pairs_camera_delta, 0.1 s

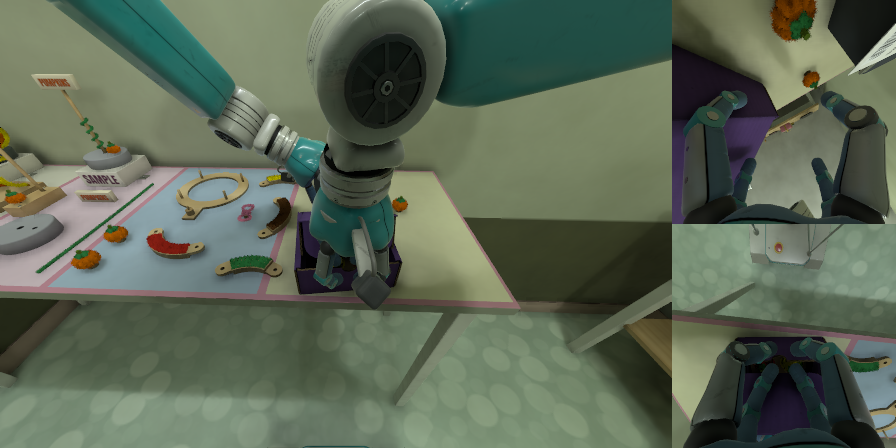R 14 55 288, -2 69 72, -76 -47 44, 24, tips 0 -19 123, 19 0 123, 0 18 123, -18 0 123. L 31 -65 414, 83 44 34, -10 -49 87, 103, tips 0 58 123, 58 0 123, 0 -58 123, -58 0 123. Base. Head 0 40. Camera 1095, 0 -76 -64

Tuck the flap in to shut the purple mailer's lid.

R: position x=+3 y=+4 z=-23 rotation rx=+2.0 ry=+0.0 rz=+0.0 grip=+45 thumb thumb_x=+0 thumb_y=-20 thumb_z=+0 index index_x=+21 index_y=+0 index_z=+0 middle middle_x=+0 middle_y=+29 middle_z=-1 ring ring_x=-29 ring_y=+0 ring_z=-1 | L: position x=+0 y=+1 z=-1 rotation rx=-0.4 ry=+0.0 rz=-0.2 grip=+1 thumb thumb_x=+0 thumb_y=+0 thumb_z=+0 index index_x=+2 index_y=+0 index_z=+0 middle middle_x=+0 middle_y=+0 middle_z=+0 ring ring_x=+0 ring_y=+0 ring_z=+0 | base forward=+0 left=+0 turn_left=+0.0 | head pan=+0.0 tilt=-0.1
